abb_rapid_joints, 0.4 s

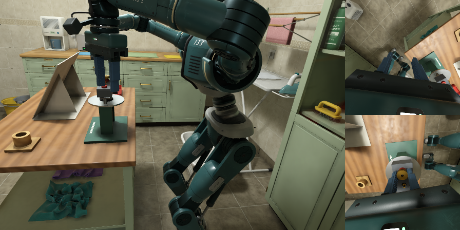R joints 112 26 -104 90 -70 86 -37, 476 -89 233, -1 1 -100, -99 -16 0, 27. L joints 131 61 -111 102 112 -100 78, 421 318 315, 1 0 -100, 62 -79 1, 52. Torso joints 379. Base. Camera 353 859 469, -17 -90 -40, -99 16 6
T_ROB_R: MoveAbsJ [111.5,25.7,-103.7,90.5,-70.2,85.8,-37.3], vmax, fine, tool0;
T_ROB_R: g_MoveTo 26.8;
T_ROB_L: MoveAbsJ [131.1,60.7,-111.3,101.9,111.5,-100.4,77.6], vmax, fine, tool0;
T_ROB_L: g_MoveTo 51.6;
Set_torso [379.4];
Set_base [0.0,0.0,0.0];

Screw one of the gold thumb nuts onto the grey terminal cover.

T_ROB_R: MoveAbsJ [115.6,24.1,-109.7,89.8,-66.1,82.7,16.4], vmax, fine, tool0;
T_ROB_R: g_MoveTo 0.0;
T_ROB_L: MoveAbsJ [131.1,60.7,-111.3,102.0,111.5,-100.4,77.7], vmax, fine, tool0;
Set_base [0.0,0.1,0.0];
